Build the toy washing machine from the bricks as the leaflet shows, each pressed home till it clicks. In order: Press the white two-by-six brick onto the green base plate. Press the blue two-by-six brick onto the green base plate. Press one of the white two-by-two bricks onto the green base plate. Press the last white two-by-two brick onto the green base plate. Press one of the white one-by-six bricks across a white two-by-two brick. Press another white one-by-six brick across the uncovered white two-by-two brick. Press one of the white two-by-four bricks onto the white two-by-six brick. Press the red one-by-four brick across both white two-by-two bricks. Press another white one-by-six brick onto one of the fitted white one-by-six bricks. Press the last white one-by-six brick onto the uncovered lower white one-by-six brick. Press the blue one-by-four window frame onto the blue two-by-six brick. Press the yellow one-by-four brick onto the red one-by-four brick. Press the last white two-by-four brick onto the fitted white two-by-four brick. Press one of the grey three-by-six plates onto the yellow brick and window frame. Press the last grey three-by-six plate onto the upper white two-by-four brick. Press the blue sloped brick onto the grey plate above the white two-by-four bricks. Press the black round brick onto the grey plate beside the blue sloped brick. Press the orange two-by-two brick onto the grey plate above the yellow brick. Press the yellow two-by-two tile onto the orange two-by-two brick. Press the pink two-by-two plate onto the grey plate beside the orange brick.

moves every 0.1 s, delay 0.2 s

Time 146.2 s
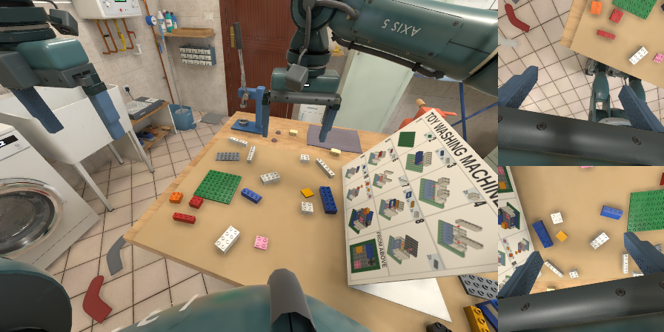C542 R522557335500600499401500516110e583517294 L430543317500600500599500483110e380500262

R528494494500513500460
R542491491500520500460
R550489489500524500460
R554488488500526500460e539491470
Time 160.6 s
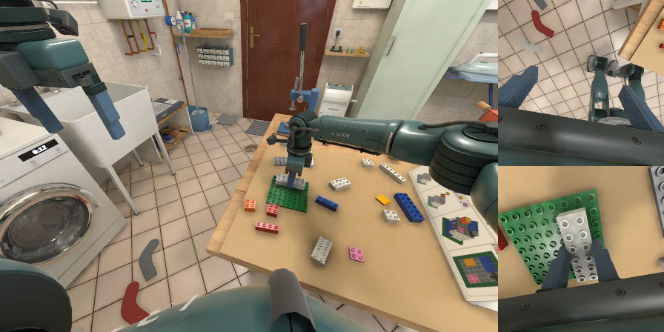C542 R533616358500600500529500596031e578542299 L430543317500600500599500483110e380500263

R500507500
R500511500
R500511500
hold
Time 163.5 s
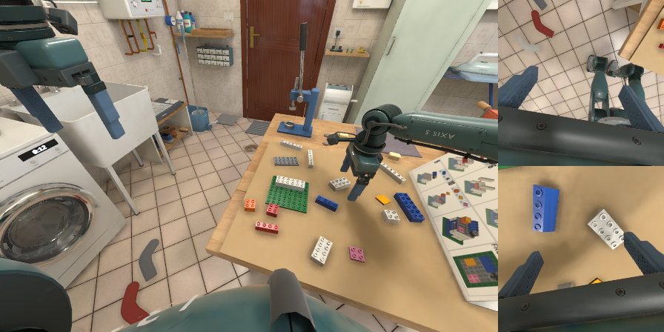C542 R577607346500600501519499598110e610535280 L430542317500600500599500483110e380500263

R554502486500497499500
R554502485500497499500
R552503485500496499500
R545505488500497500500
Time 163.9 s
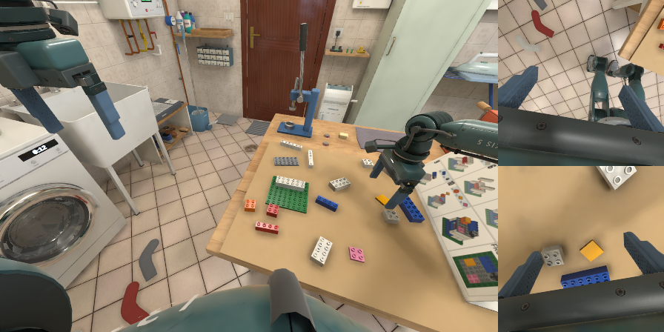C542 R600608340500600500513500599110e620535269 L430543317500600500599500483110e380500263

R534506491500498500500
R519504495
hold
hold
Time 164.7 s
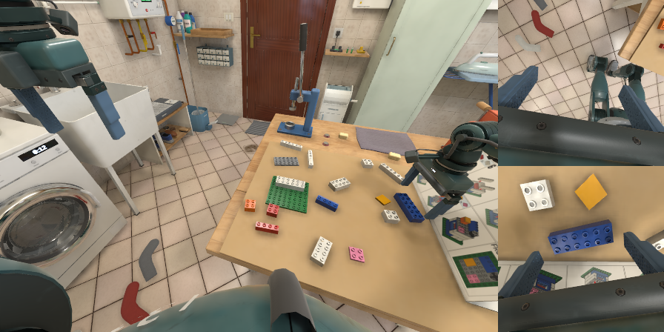C542 R620610335500600500508500600110e625538261 L430543317500600500599500483110e380500263

R500516500
R500515500
R500512500
R500508500
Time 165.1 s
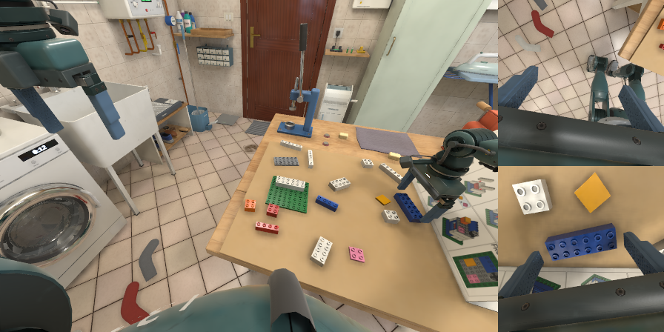C542 R620615335501600499508501600110e624540262 L430543317500600500599500483110e380500263

R500504500
R500502500
hold
hold
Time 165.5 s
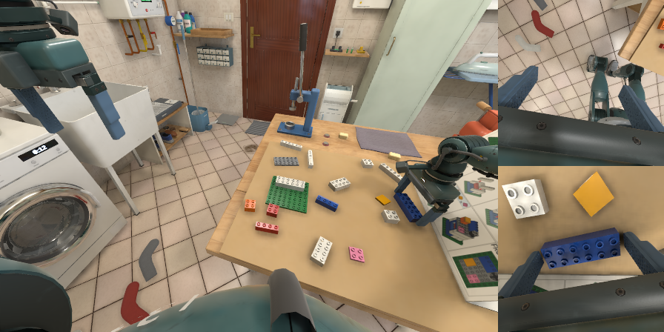C542 R620619335501600499508501600110e624541263 L430543317500600500599500483110e380500263

R500500500500500500460
R500500500500500500460
R500500500500500500460
R500500500500500500460
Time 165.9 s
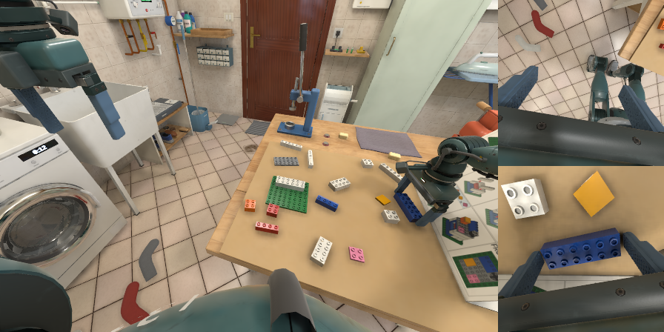C542 R620619335501600499508501600104e624541263 L430543317500600500599500483110e380500263

R500500500500500500490
R500500500500500500490
R500498500500500500490
R500487500e500491499
R498475500500501500500
R488472501500507501500
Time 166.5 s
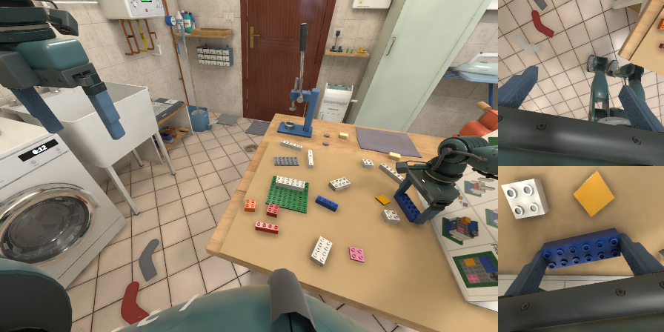C542 R620619335501600499508501600095e624541263 L430543317500600500599500483110e380500263

R478478502500514501500
R470485503500518500500
R466491504500519500500
R465495503500519500500
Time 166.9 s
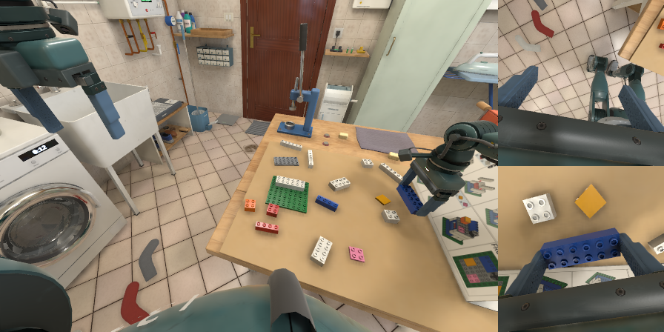C542 R615609335500600500519500598095e624536262 L430542317500600500599500483110e380500263

R465496503500519500500
R465497503500519500500
R465497504500519501500
R465498504500519501500e490495514
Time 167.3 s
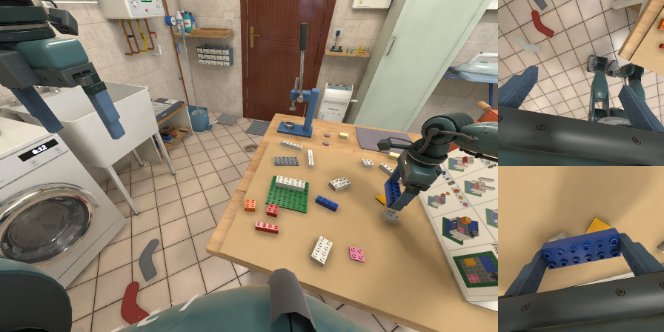C542 R601606336501600500545500589095e622534266 L430542317500600500599500483110e380500263

R465498503500519501500e489493514
R465499503500520500500
R465500503500520500500
R464499503501519500500
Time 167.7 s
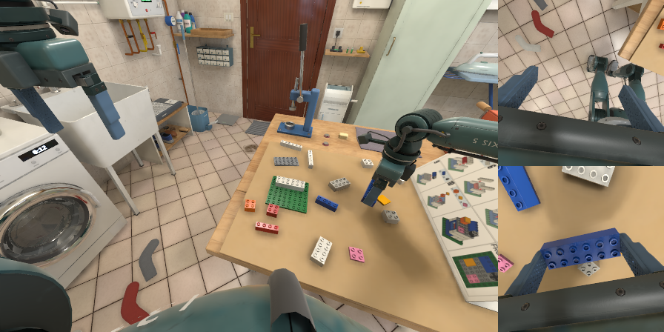C542 R586605338500600499568500574095e618532271 L430543317500600500599500483110e380500263

R465499503501519501500
R465499503500519501500
R465500503499519500500
R465501503500519500500
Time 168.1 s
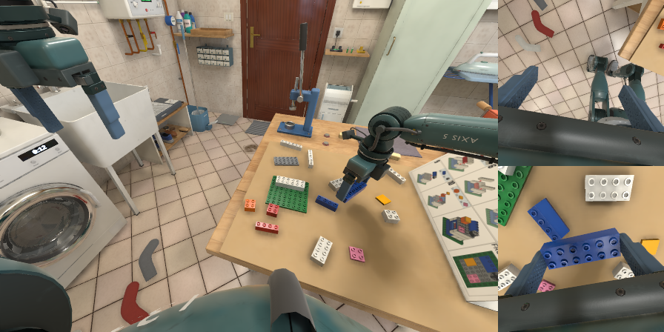C542 R571605339500600500586500552095e612531278 L430542317500600500599500483110e380500263

R465501503500520500500
R465501503500519501500
R465501504500519501500e478497516
R465501504500519500500e477496515
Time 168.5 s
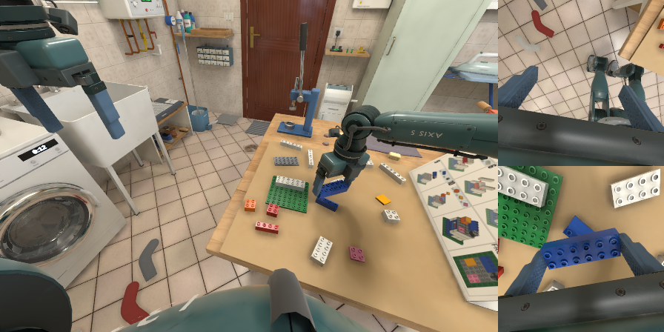C542 R557605340500600500597500526095e604531285 L430542317500600500599500483110e380500263

R465502503500519500500e475496515
R465504503500519500500e475500514
R467506503500519500500
R471512503500517500500
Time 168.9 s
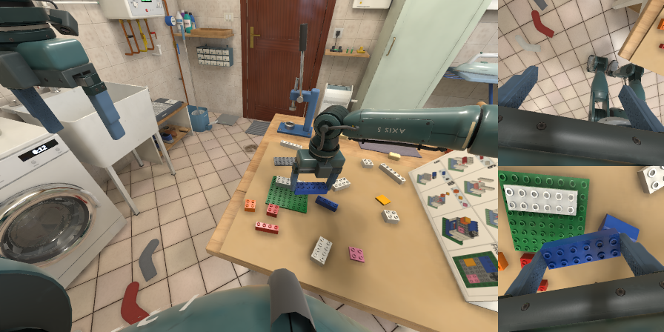C542 R542606341500600499600500498095e594530291 L430543317500600500599500483110e380500263

R477518502500514500500
R488521501501508500500
R496519500
R500511500
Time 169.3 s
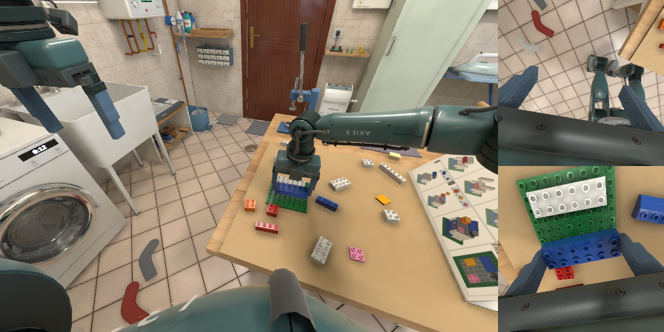C542 R529610342500600499596499474095e584532297 L430543317500600500599500483110e380500263

hold
hold
hold
R500500499
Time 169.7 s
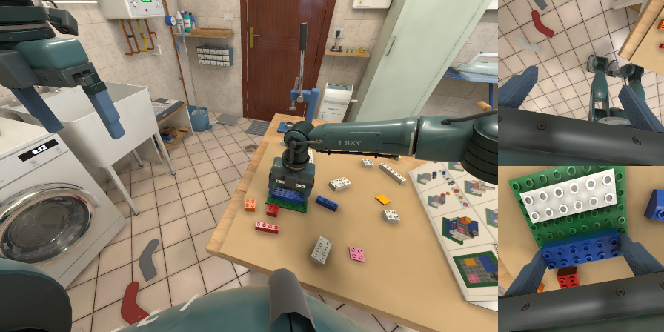C542 R528616342500600500596500471095e583535297 L430542317500600500599500483110e380500263

R500500498
R501501499
R501502500
R500503500
R500504500
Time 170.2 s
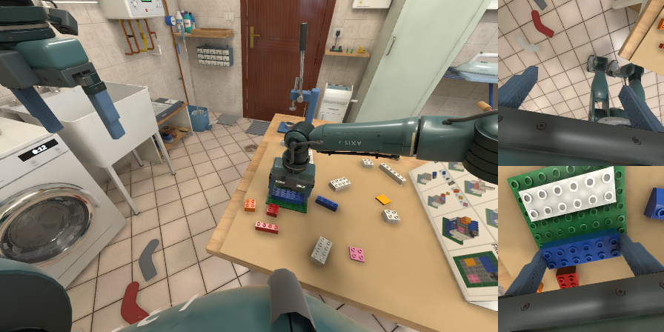C542 R528616342500600500596500472095e584535297 L430542317500600500599500483110e380500263

R500507500
R500511500
R500512500
hold
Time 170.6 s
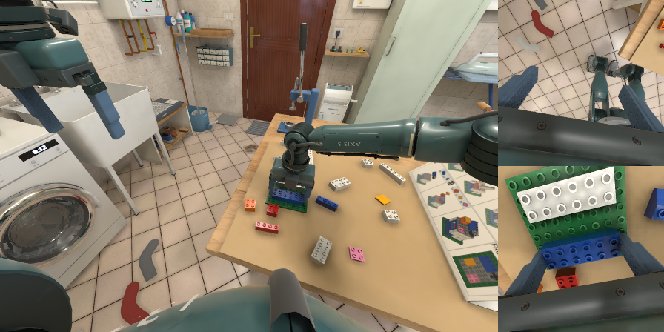C542 R529616342501600500596499471095e583535298 L430542317500600500599500483110e380500263

hold
hold
R500517499
R500522499
R500523499
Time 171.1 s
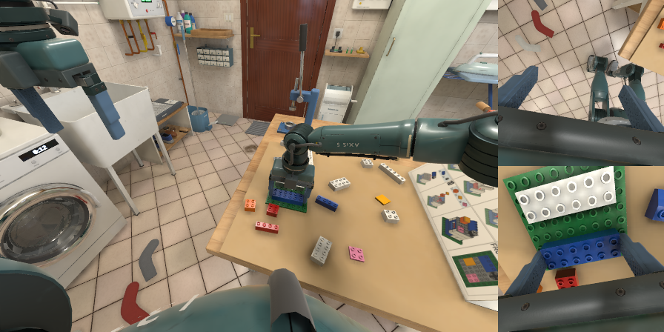C541 R529617343501600500596499472095e583536298 L430543317500600500599500483110e380500263

hold
R500518499
hold
R500516499
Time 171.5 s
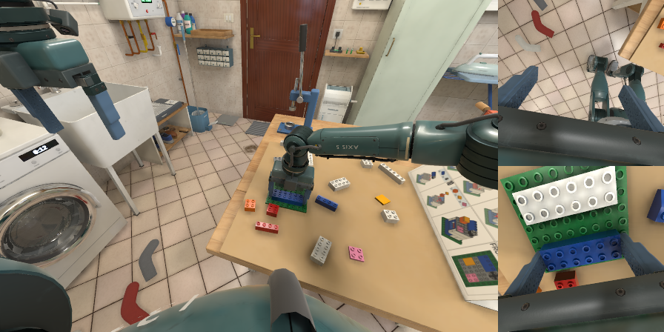C541 R529618343501600501596499472095e583537298 L430543317500600500599500483110e380500263

R500509499
R500501499500500501510
R500500499500500501507
hold
hold
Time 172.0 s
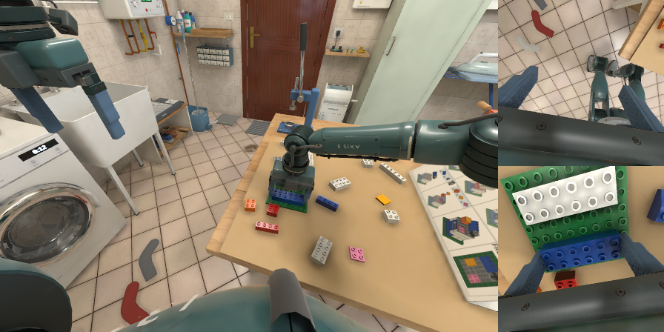C542 R529618342500600500596500472100e583536297 L430543317500600500599500483110e380500262

R500498500
R500487500
R504476499500500500460
R520474496500499500460
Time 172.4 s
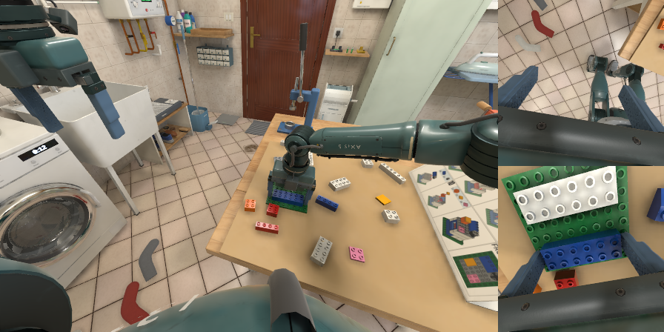C542 R529617342500600500596500472102e584536297 L430542317500600500599500483110e380500263

R538480492500498500460
R550488489500497500463
R553494488500497500500
R553498488500497500500e536495473
